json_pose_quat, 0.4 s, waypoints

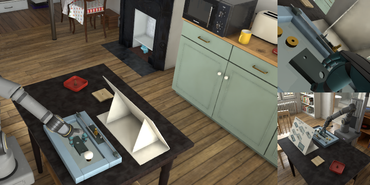R 414 -69 772, 0 0 -100, 100 -1 0, 42, tips 13 12 104, 20 66 105, 5 67 105. Base. Camera 5 -1025 1851, 50 63 -59, 81 -58 8
{"arm": {"position": [0.414, -0.069, 0.772], "rotation": [0.001, 0.709, 0.705, -0.002], "gripper": 0.042, "thumb": [0.013, 0.012, 0.104], "index": [0.020, 0.066, 0.105], "middle": [0.005, 0.067, 0.105]}, "base": [0.000, 0.000, 0.000]}

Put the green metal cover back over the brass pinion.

{"arm": {"position": [0.416, -0.070, 0.814], "gripper": 0.026, "thumb": [0.014, 0.035, 0.099], "index": [0.019, 0.053, 0.103], "middle": [0.005, 0.054, 0.102]}}
